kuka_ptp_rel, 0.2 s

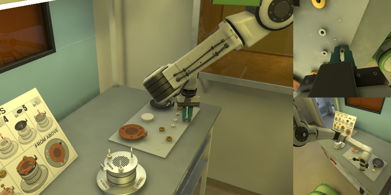R joints -19 51 109 98 -48 -80 -18, 575 -263 26, 0 0 -100, -95 -31 0, 15. Torso joints 550. Base. Camera 397 835 688, 29 -85 -45, -95 -32 0

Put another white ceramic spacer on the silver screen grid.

PTP_REL {A1 -1.17, A2 2.14, A3 -0.92, A4 4.13, A5 -1.85, A6 -2.65, A7 -1.12}
GRIP(9.8)
